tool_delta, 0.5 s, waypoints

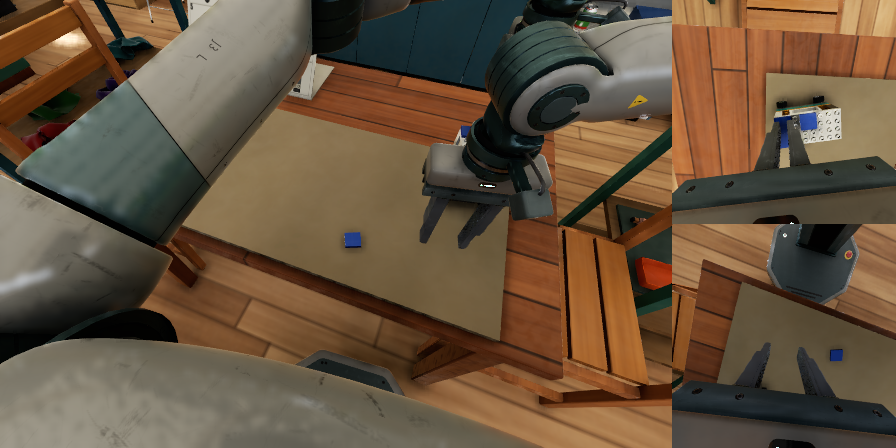R 173 399 236, 0 100 0, -99 0 17, 50. L 305 375 477, 0 100 0, -17 0 -99, 13. Base. Camera 513, 0 84 55, 100 0 0

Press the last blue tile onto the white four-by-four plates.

R494526515500500530500 L474499485500500501537 B500500500
